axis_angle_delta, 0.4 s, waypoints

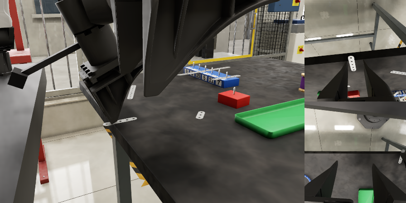R 279 -238 136, 0 2 -100, 0 100 2, 75. L 283 -35 17, 40 5 -91, -9 100 2, 34. Camera 216 -453 186, 32 89 -34, 94 -34 -2

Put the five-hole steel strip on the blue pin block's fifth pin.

right position: 0.0 0.0 0.0; rotation: -0.61 0.46 0.64 0.1
left position: -0.2 -0.2 0.0; rotation: -0.92 -0.36 0.17 0.5; gripper: 3.4
